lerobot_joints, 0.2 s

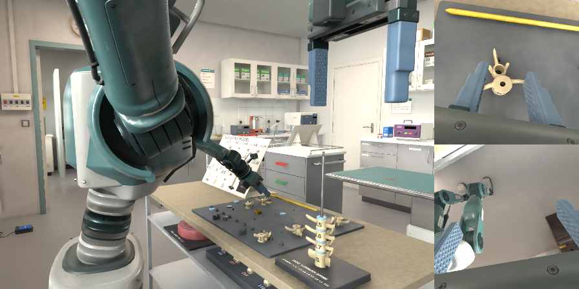R joints 29 121 2 118 -49 104 -155, 257 -384 1255, 0 0 -100, 0 -100 0, 110. L joints 81 70 -110 94 -143 30 67, 563 432 911, 70 7 -71, 10 -100 0, 42. Torso joints 453. Base. Camera -1 -672 1233, 31 95 -10, 95 -31 -1
{"right_j1.pos": 28.5, "right_j2.pos": 121.1, "right_j3.pos": 2.4, "right_j4.pos": 117.7, "right_j5.pos": -48.9, "right_j6.pos": 103.9, "right_j7.pos": -154.6, "right_grip.pos": 100, "left_j1.pos": 81.2, "left_j2.pos": 70.1, "left_j3.pos": -110.5, "left_j4.pos": 94.0, "left_j5.pos": -143.5, "left_j6.pos": 29.9, "left_j7.pos": 67.1, "left_grip.pos": 38, "t1.pos": 452.7, "forward.pos": 0.0, "left.pos": 0.0, "turn_left.pos": 0.0}

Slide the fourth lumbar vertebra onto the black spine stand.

{"right_j1.pos": 28.4, "right_j2.pos": 121.1, "right_j3.pos": 2.5, "right_j4.pos": 117.6, "right_j5.pos": -48.9, "right_j6.pos": 103.8, "right_j7.pos": -154.6, "right_grip.pos": 100, "left_j1.pos": 79.5, "left_j2.pos": 69.4, "left_j3.pos": -110.0, "left_j4.pos": 92.8, "left_j5.pos": -145.2, "left_j6.pos": 28.9, "left_j7.pos": 68.5, "left_grip.pos": 37, "t1.pos": 452.7, "forward.pos": 0.0, "left.pos": 0.0, "turn_left.pos": 0.0}
